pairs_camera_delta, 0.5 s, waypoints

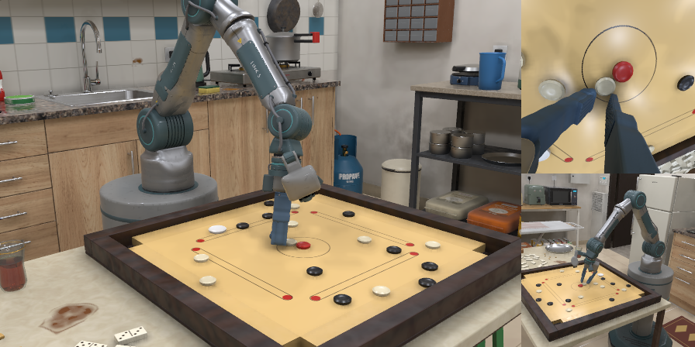R 39 140 1154, -9 100 1, 1 1 -100, 21. Base. Camera 1214, -2 -97 -26

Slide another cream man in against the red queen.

position x=+1 y=-12 z=-3 rotation rx=-0.2 ry=-0.3 rz=-0.3 | base forward=+0 left=+0 turn_left=+0.0
